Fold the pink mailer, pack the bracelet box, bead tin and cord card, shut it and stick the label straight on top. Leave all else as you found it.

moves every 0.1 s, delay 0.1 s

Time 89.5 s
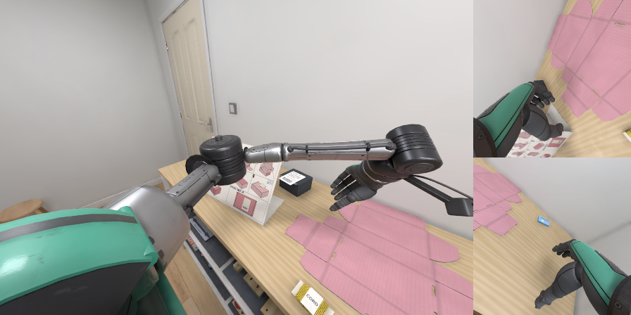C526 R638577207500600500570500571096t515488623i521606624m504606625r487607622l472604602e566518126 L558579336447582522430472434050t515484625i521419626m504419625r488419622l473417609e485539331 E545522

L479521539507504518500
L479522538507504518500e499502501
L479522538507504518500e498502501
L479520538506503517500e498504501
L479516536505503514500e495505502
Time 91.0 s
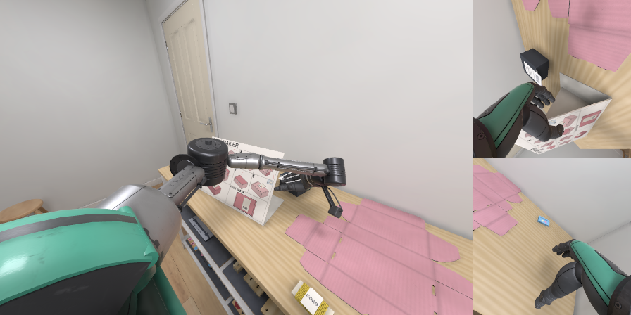C526 R638577207500600500570500571096t515488623i521606624m504606625r487607622l472604602e566518126 L532594374419544540442453434052t515486625i521420626m504419625r488419622l473417609e475542335 E545522

L495499506500499500500
L491499511
L488499514
L487500513
L487499512
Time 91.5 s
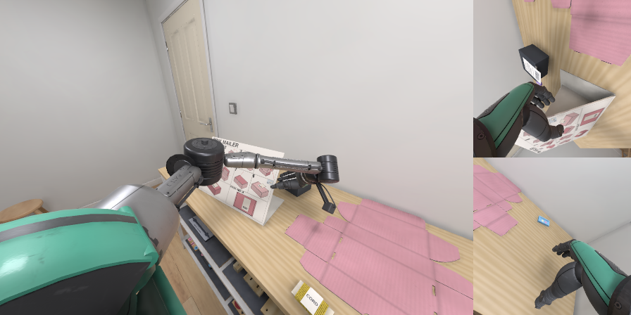C526 R638577207500600500570500571096t515488623i521606624m504606625r487607622l472604602e566518126 L528594378419544539442453433052t515486625i521420626m504419625r488419622l473417609e473542336 E545522

L487499511
L487499511
L488500511
L492500507
hold
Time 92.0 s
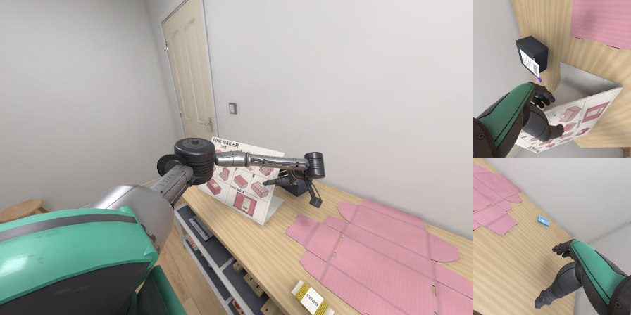C526 R638577207500600500570500571096t515488623i521606624m504606625r487607622l472604602e566518126 L522594384419544539442453433052t515486625i521420626m504419625r488419622l473417609e467542337 E545522

hold
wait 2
Lt500497500i500503500m500503500r500503500l500502500
Lt500495500i500505500m500505500r500505500l500504500
Li500505500m500505500r500505500
Lt500496500i500506500m500505500r500505500l500504500
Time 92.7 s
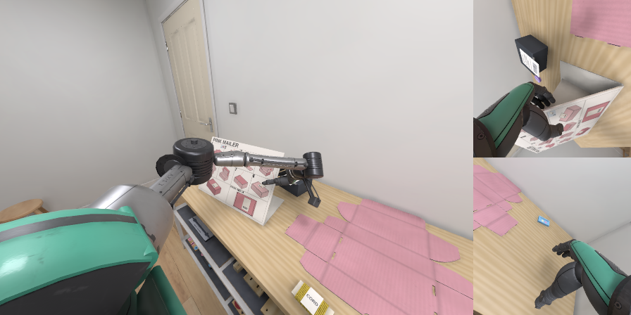C526 R638577207500600500570500571096t515488623i521606624m504606625r487607622l472604602e566518126 L522594384419544539442453433045t515483625i521423626m504423625r488423622l473420609e466542337 E545522

Lt500496500i500506500m500505500r500505500l500504500
Lt500496500i500506500m500505500r500505500l500504500
Lt500496500i500506500m500505500r500505500l500504500
Lt500496500i500506500m500505500r500505500l500504500
Lt500495500i500506500m500505500r500505500l500504500
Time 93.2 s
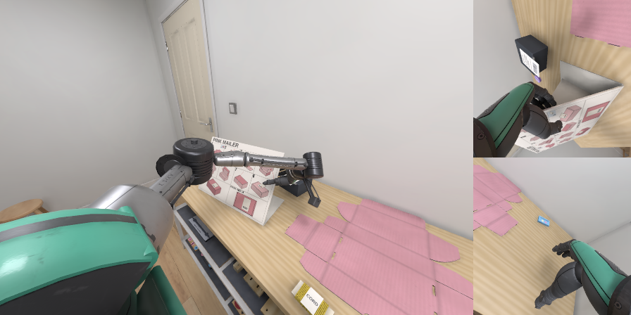C526 R638577207500600500570500571096t515488623i521606624m504606625r487607622l472604602e566518126 L522594384419544539442453433031t515478625i521432626m504430625r488430622l473425609e466542337 E545522

Lt500495500i500506500m500505500r500505500l500504500
Lt500495500i500506500m500505500r500505500l500504500
Lt500495500i500506500m500505500r500505500l500505500
Lt499495500i500506500m500505500r500505500l500505500
Lt499495500i500507500m500505500r500505500l500505500
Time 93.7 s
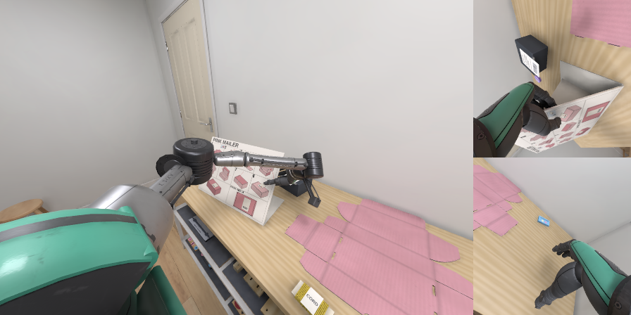C526 R638577207500600500570500571096t515488623i521606624m504606625r487607622l472604602e566518126 L522594384419544539442453433016t516470625i521441626m504438625r488438622l472432609e466542337 E545522

Lt500495500i500507500m500505500r500505500l500506500
Lt500494500m500505500r500505500l500506500
Lt500494500i500504499m500505500r500505500l500506500
Lt500494500i500502499m500506500r500505500l500506500
Lt500496498i500505498m500501499r500508500l500509500
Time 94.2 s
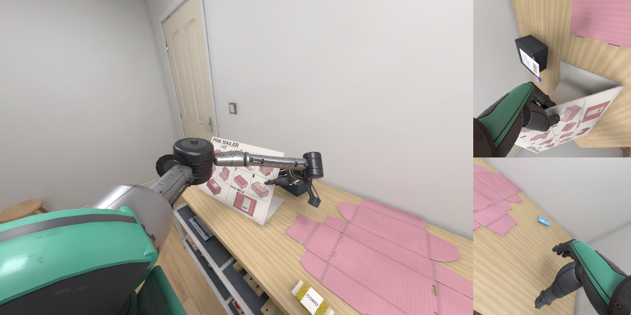C526 R638577207500600500570500571096t515488623i521606624m504606625r487607622l472604602e566518126 L522594384419544539442453433002t515464625i521448626m504446626r488446622l472441610e466542337 E545522

Lt501490496i499509497m500501498l500509500
Lt502484493i499512496m500502498r500503498
Lt502482493r501504498
Lt502481493m500502499r501504498l501502499
Lr501503499
hold
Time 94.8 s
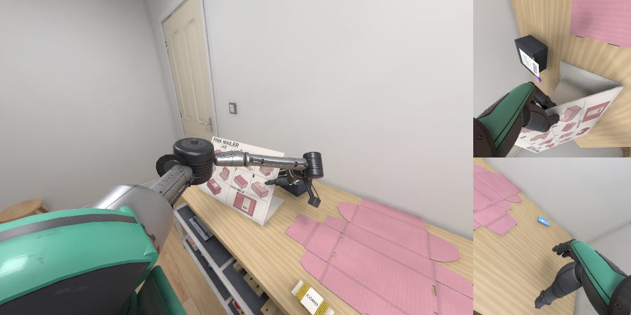C526 R638577207500600500570500571096t515488623i521606624m504606625r487607622l472604602e566518126 L522594384419544539442452434000t515463624i522451625m504449624r487450622l472449610e466542337 E545522

hold
L495500505501500499500
L490500511
L485499517
L482499519501499500500
L480499522e485496501
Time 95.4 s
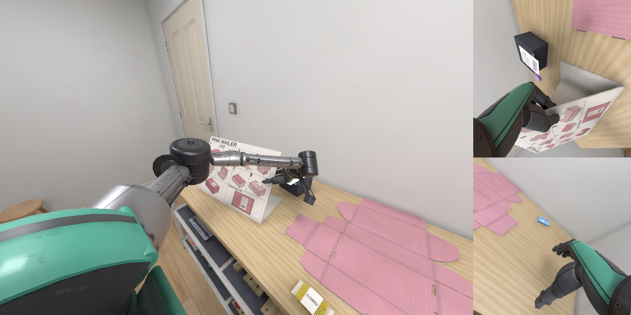C526 R638577207500600500570500571096t515488623i521606624m504606625r487607622l472604602e566518126 L519594387419544539442453433000t515463624i522451625m504449624r488449622l472449610e463542338 E545522

L479500523501500500500
L477499526
L474499528
L472499531
L472500531
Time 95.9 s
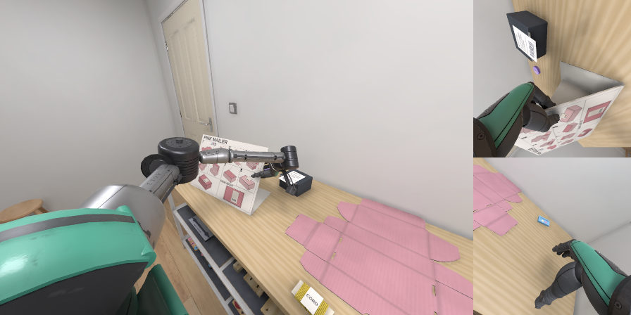C526 R638577207500600500570500571096t515488623i521606624m504606625r487607622l472604602e566518126 L508593399419544539442453433000t515463624i522451625m504449624r488449622l472449610e456541338 E545522

L472499531
L473499531
L473499531t501482494r500504498l502502499e490497499
L472499531
L473499530
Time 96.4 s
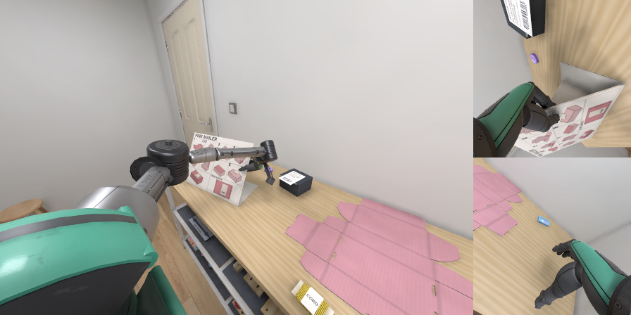C526 R638577207500600500570500571096t515488623i521606624m504606625r487607622l472604602e566518126 L494594415419544539443453433000t515463624i522451625m504449624r488450622l472449610e450542338 E545522

L474500529
L476499527
L478499524
L482499520
L484499517
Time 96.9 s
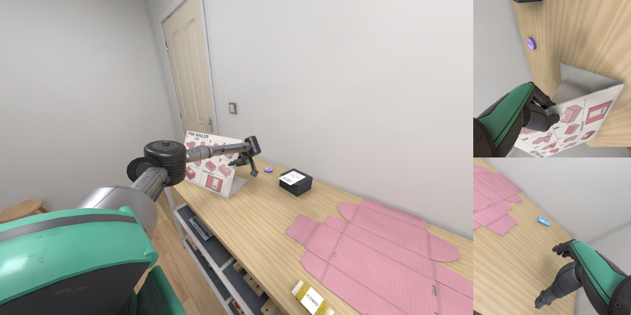C526 R638577207500600500570500571096t515488623i521606624m504606625r487607622l472604602e566518126 L482593429419544539443453433000t515463625i522451625m504449624r487450622l472449609e449543338 E545522

L487499514
L489499512m500501500r501504498l500501500
L494499507
hold
hold
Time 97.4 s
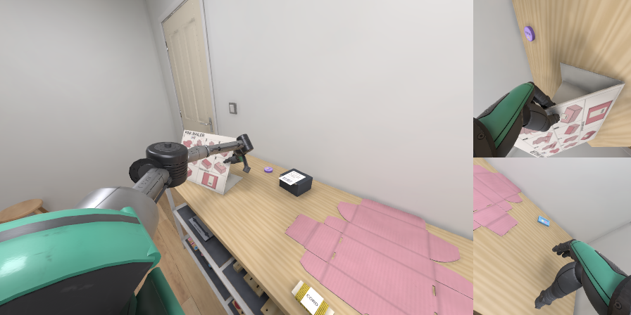C526 R638577207500600500570500571096t515488623i521606624m504606625r487607622l472604602e566518126 L475593436419544539443453433000t515463625i522451625m504449624r487450622l472449610e449543338 E545522

L500499500
hold
E492503
E470512
E437525
E402540
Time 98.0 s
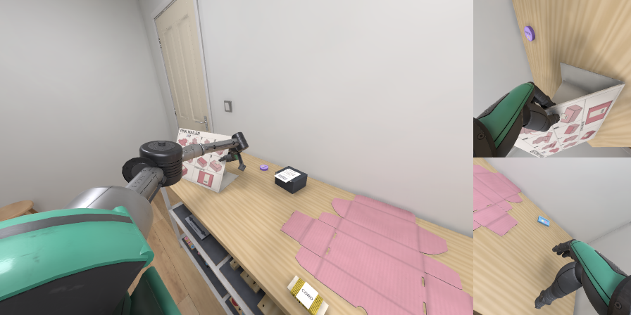C527 R639576214500600500566500575096t515488623i521606624m504606625r487607622l472604602e571517130 L465593434417544535446453430000t515463625i522451625m504449624r487450622l472449610e444543335 E542523

E374551
E360557
E361556
E379549
E410536
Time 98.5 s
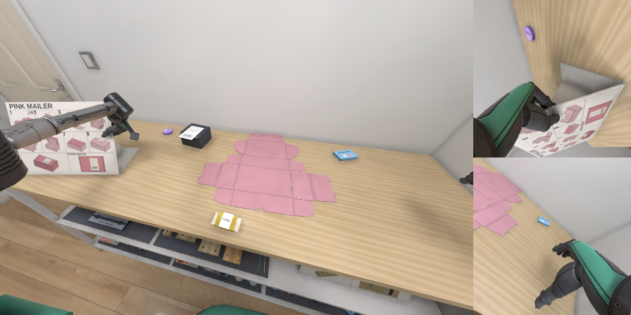C543 R619570303500600500510500600096t515488623i521606624m504606625r487607622l472604602e614511195 L348587379413544480497453412000t515463625i522451625m504449624r487450622l472449610e390537287 E506538

hold
Lr501505497l500502499
hold
hold
hold
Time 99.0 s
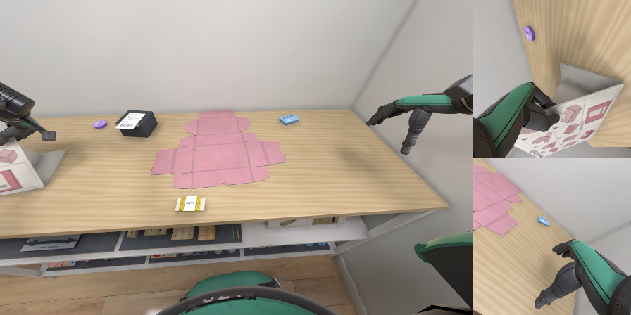C548 R597568332500600500485500599096t515488623i521606624m504606625r487607622l472604602e618509226 L316585340420544459519453414000t515463625i522451625m504449624r487450621l472450609e379535261 E492543

hold
hold
Lt500489496i499506498r501502499l500501500
Lt500498500i500501500r500501500l500501500
Lt500501500i500499500m500499500r500499500l500499500
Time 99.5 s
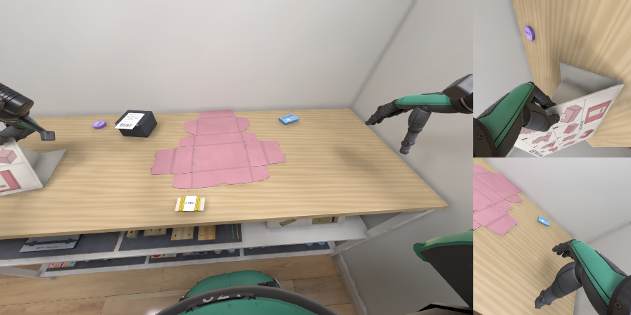C548 R597568332500600500485500599096t515488623i521606624m504606625r487607622l472604602e618509226 L316585340420544459519453414000t515464625i522451625m504449624r487450622l472450610e378535260 E492543

Lt500501500i500498501m500498500r500499500l499498500
Lt500501499i500497501m500497500r500497500l499497500
Lt500502499i500496500m500496500r500497500l500497500
Lt500506500i500491500m500492501r500493499l500492500
Lt500511500i500484500m500487501r500488500l500484500
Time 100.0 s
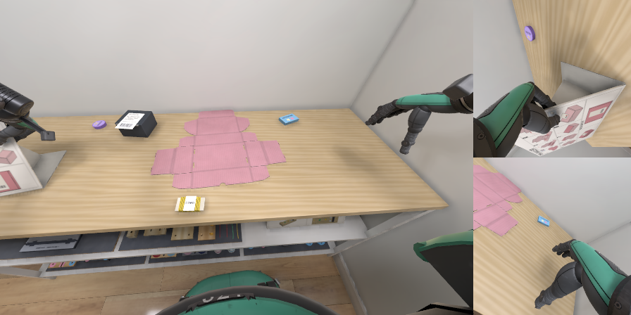C548 R597568332500600500485500599096t515488623i521606624m504606625r487607622l472604602e618509226 L316585340420544459519454413005t515467624i522448626m504445624r487447622l472446610e378535260 E492543

Lt500514500i500481500m500484501r500485500l500481500
Lt500515500i499483500m500487501r501483501l500484500
Lt500509500i499488499m500488500l500489500
Lt500504500r500491500l501492499
hold
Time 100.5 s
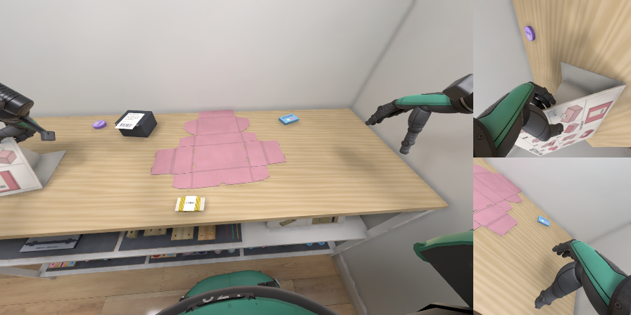C548 R597568332500600500485500599096t515488623i521606624m504606625r487607622l472604602e618509226 L316585340420544459519454413045t515484625i521425626m504425625r488426622l472423610e378535260 E492543

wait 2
Lr500499500
hold
L501500500
L503500500
L507500501
L512500502
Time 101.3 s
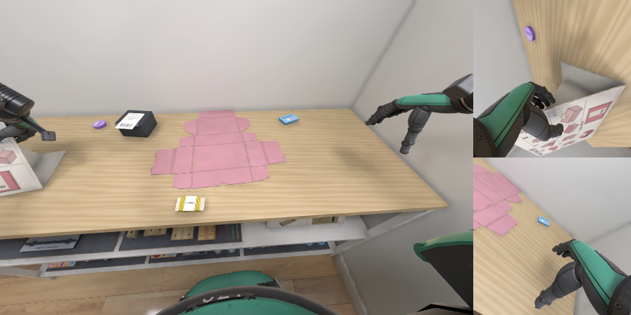C548 R597568332500600500485500599096t515488623i521606624m504606625r487607622l472604602e618509226 L316585340420544459519454413047t515485625i521423625m504422625r487422622l473419609e378535260 E492543

L517500503500499500500
L522501504
L524501504500498500500
L526501505e503496505
L530500506
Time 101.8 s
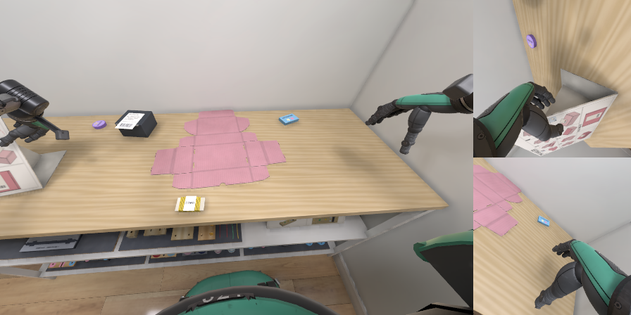C548 R597568332500600500485500599096t515488623i521606624m504606625r487607622l472604602e618509226 L325585342420544458520454414047t515485625i521423625m504422625r487422622l473419609e379535261 E492543

L536500508500499499500
R500499500 L541500509
L538500509
L524500505
hold
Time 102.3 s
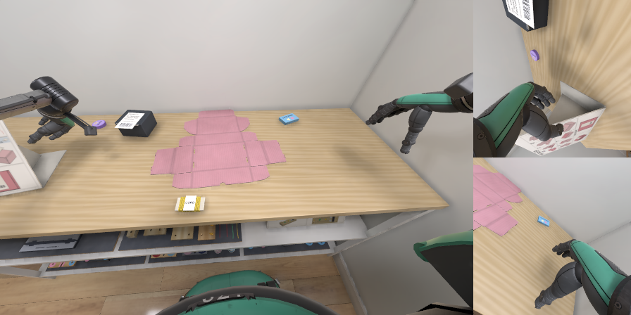C548 R597568332500600500485500599096t515488623i521606624m504606625r487607622l472604602e618509226 L343585346421545457521454414047t515485625i521423625m504422625r487422622l473419609e381534264 E492543

hold
hold
hold
R500500501
R497501504500498500500
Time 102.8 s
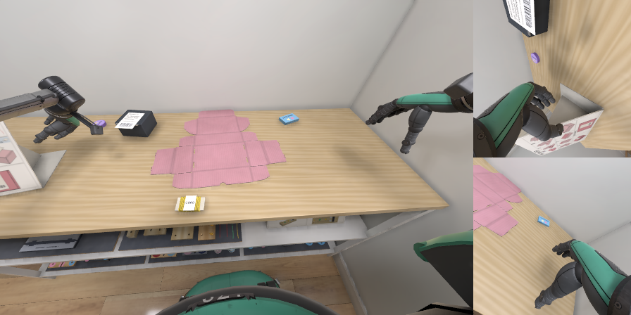C548 R597568332500600500485500599096t515488623i521606624m504606625r487607622l472604602e618509226 L345586346422545457521454414047t515485625i521423625m504422625r487422622l473419609e382534265 E492543

R493503509500495500500
R488506514501492500500
R483508519501490500500e508520522
R478510523501488500500e508526528
R473512526502486501500e507531532
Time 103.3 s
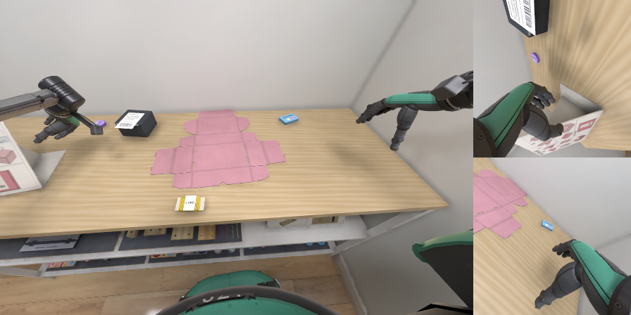C548 R592570337500600500476499597096t515488623i521606624m504606625r487607622l472604602e620514232 L345586346422545457521454414047t515485625i521423625m504422625r487422622l473419609e382534265 E492543

R468514529502484501500
R462513531503483501500
R457515530503483501500
R453514529504482502500
R450514528504482503500
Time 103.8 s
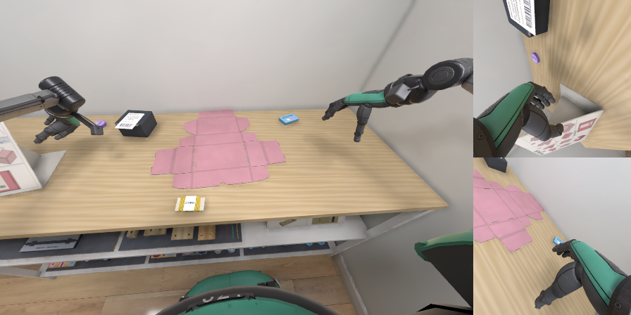C548 R575577351498600503450496587096t515488623i521606624m504606625r487607622l472604602e621531251 L345586346421545457521454414047t515485625i521423625m504422625r487422622l473419609e382534265 E492543

R448513526504482503500
R448513522504484503500
R448511518503485503500e476533534
R451509514503486503500e475530530
R455508510503487503500e475526525
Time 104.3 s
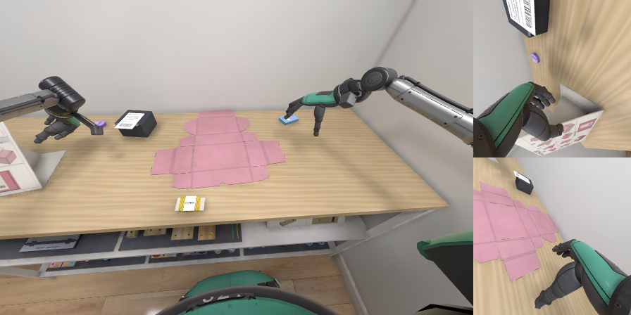C548 R549583364491599508428488568096t515488623i521606624m504606625r487607622l472604602e612549272 L345586346421545457521454414047t515485625i521423625m504422625r487422622l473419609e382534265 E492543

R462506508503490502500e478520520 L500499500
R469505505502492502500e481515515
R478504503501494502500e486511511
R487501501501497501500e492506506
R495501500
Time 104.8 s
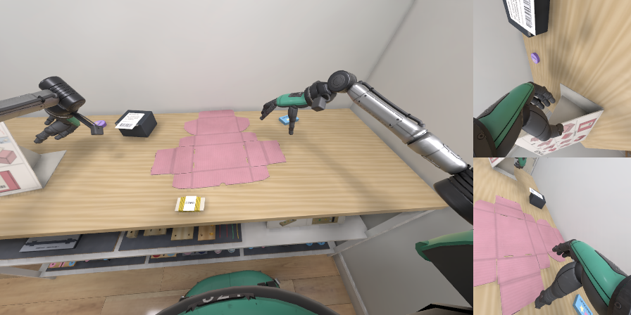C548 R531587368486599509417483554096t515488623i521606624m504606625r487607622l472604602e601559282 L345586346422545457521454414047t515485625i521423625m504422625r487422622l473419609e382534265 E492543

hold
hold
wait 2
Li500498500m500501500
Lt500506501i499491502m500510497r500506498l500502500
Lt500516501i497484501m501528479r501523488l502516498
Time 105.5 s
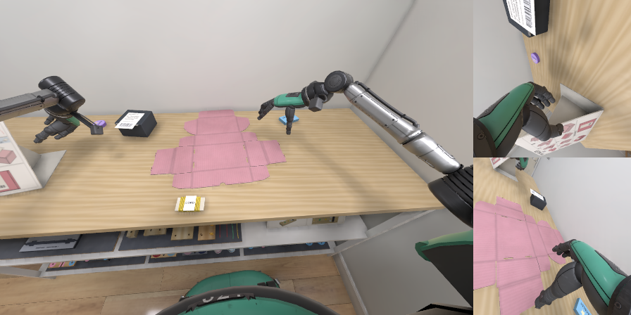C548 R530587368486599509417483553096t515488623i521606624m504606625r487607622l472604602e601559282 L345586346422545457521454414048t515485625i521421625m504423625r487422622l473419609e382534265 E492543

Lt500522499i495477498m501530463r502535468l506537482
Lt500521497i496482497m501522460r502529454l506539461
Li498488497m501508471r502515462l503524458
Li499496499l500504472
Lm501500494l500499488
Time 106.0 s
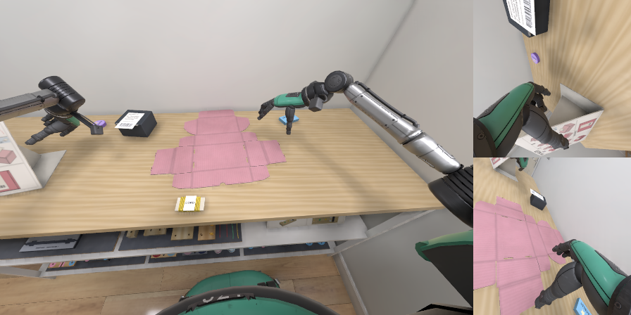C548 R530587368486599509417483553096t515488623i521606624m504606625r487607622l472604602e601559282 L345586346422545457521454414070t515511623i516395624m506457578r490460573l479463568e382534265 E492543

Lt500501500r500500495l501499494
Ll501500497
Lr500500498
Lr500500499
Rm500499500
Ri498500500m500485500r500492501l500499501
Ri496500500m500453485r500462496l502480507
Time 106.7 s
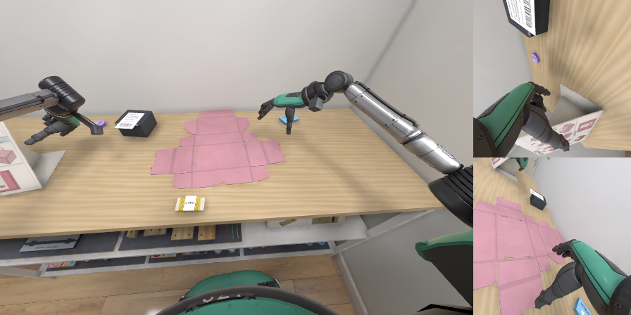C548 R530587368486599509417483553096t515488623i521606624m504606625r487607622l472604602e601559282 L345586346422545457521454414072t515512623i515395624m506456575r490460567l479461560e382534265 E492543

Ri495500500m501445465r502437471l505448498
Rm502458453r502446450l507437471
Ri498500500m502482464r502473451l505458452
Rr501495472l502487461
Rl500500482
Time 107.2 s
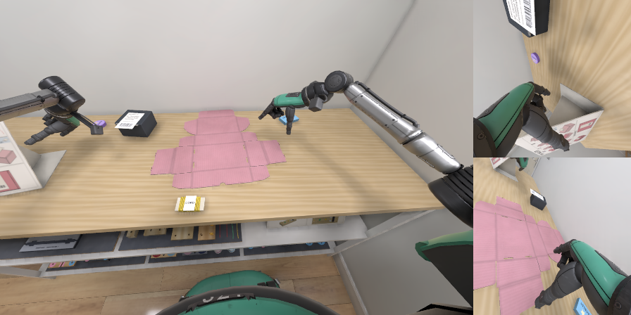C548 R530587368486599509417483553072t515488623i516604624m506545580r490540576l479538578e601559282 L345586346422545457521454414072t515512623i515395624m506456575r490460567l479461560e382534265 E492543

Rr500500497
R492503509502497500500t500505501i500495501m500500499l501500498 L508503507500503497500t500489502i500505502
R479509524504493498500t500511501i500489501 L524510519502508492500t500484501i499510501
R469517537506490497500t500512501i500489501 L536515530503512488500t500485498i500511501
R468521541508489496500t500511500i499488496 L540518534503514486500t500489493i500512496e511503513
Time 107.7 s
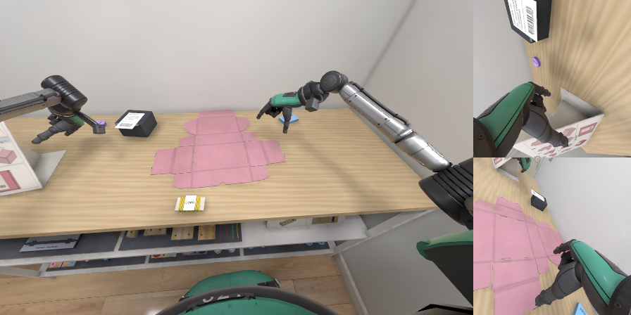C548 R526588372486598511415482549063t515493624i516599625m506544574r490540566l479539560e596561286 L348587349422549461515454413060t515503624i515400625m506456575r490460567l479461560e382534267 E492543

R475526539509488496500t500510494i500487487 L540516532503514486500t500489486i500512490
R483530534510488497500t500512487i501486483 L541512526504514486500t501490485i501513483
R491536527509490497500t500511483i501489487 L541509519504513485500t501489489i501511486
R496539519506493498500t501509487i501490494 L541505514504513485500t501489494i501510492
R499537512t501511494i500497499 L540504510503514486500t499499500i499500501
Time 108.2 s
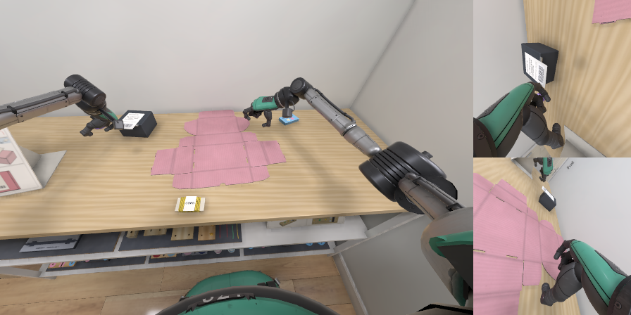C548 R515602390488597522406482529033t516513613i516577609m506544574r490540566l479539560e575564298 L369596364429568482483459410030t516484608i516422609m506456575r490460567l479461560e387537271 E492543

R500533506t501509498i501495500 L540504507503514486500t500496499i500504499m500500498r500499498l500500499
R502527503501500499500t500503499i501494499m500500499r500501499l500500499 L539503506503514485500i501504500m500500499r500500499l500501500e496502496
R502522501t499498500i500498500m500500501r500501500 L538504506504513485500t501497499i500501498l500501500e497502497
R503516500501500500500t500501500m500500501 L536505507504513486500t501498500i501503500m500500501l500500501
R503509499i500501500 L536506507503513486500t500501500i500503499l500499500
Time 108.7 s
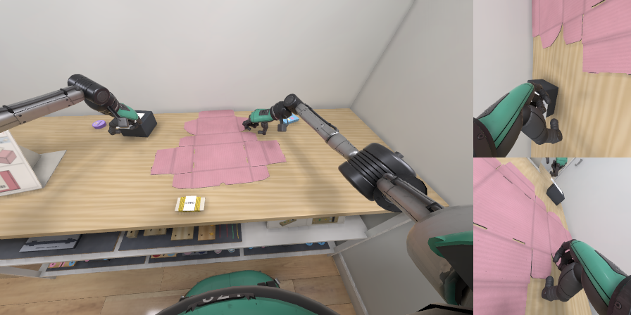C548 R516617394489597524405483526020t516521606i517569607m506544574r490540565l479539559e567567299 L389598370446584501454472416020t516477606i517428608m506456574r490460566l479461560e385538269 E492543

R503506499t501505498i501494498m500500498r500500499 L535508507503514485500t500497499i501507498m500500498r500499498l500499498
R503505500t500501500i500499500m500500499r500499500 L534508507503514485500t500501500i500501500m499500500r500499500l501500500
R503505501i500501500l500500501 L534509507504513485500t500496499i500503499m500500499r500500499l500500499
R503505500m500500501r500500501 L534509508504513486500t500500501i499498501m500500501r500500501l500500501
R503504500 L534510508503513486500r500500501
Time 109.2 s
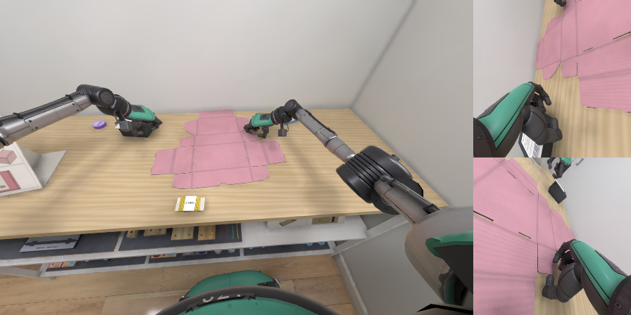C548 R517622394489596524405482525016t517524606i517568607m506544574r490540566l478539559e567568299 L408602374470594516431490429017t517476606i517432607m506456573r490460565l479461559e387544270 E492543

R503504500 L534509509503514486500m500500501
R505504501 L533510510503513486500
R508505500 L529513510503512487500i500499500
R509505500t500498501 L522520510503509491500
Rt501496501 L513528509502505495500
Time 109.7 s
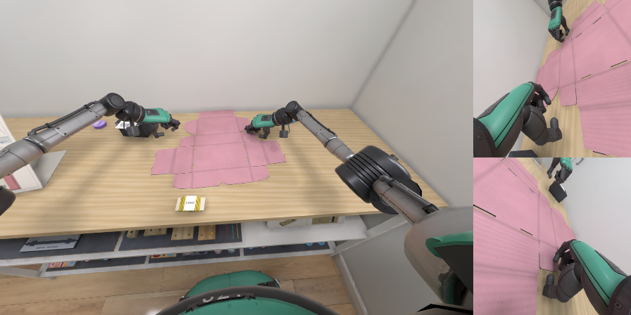C548 R519623394489596525405482525015t517526605i517570607m506544574r490540566l478539560e566568299 L426608379498597525417512446017t516476607i517430607m506456574r490460566l479461560e395553275 E492543

L506531507501502498500e520512510
Rt501494502 L502529504e516510508
L499523503500500500500e513507505
Rt500494503 L500519501
L500512500
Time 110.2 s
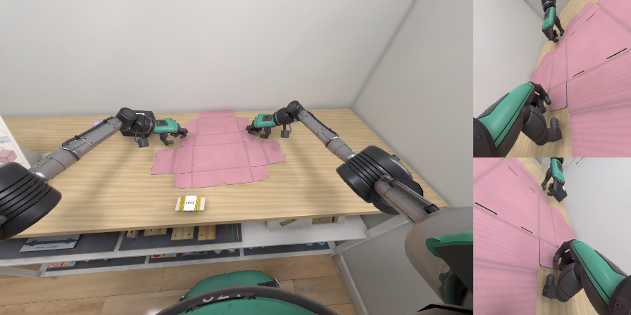C548 R520623394489596525405482525016t517526605i517570607m506544574r490540566l478539560e567568299 L429621382504596526415517450018t516476607i517430607m506456574r490460566l479461560e405560279 E492543

L501508499
Rt501495502 Lt501502501
Rt501495502
Lt503503502
R501505501t501495502 L501506501
R499505502 L504504502
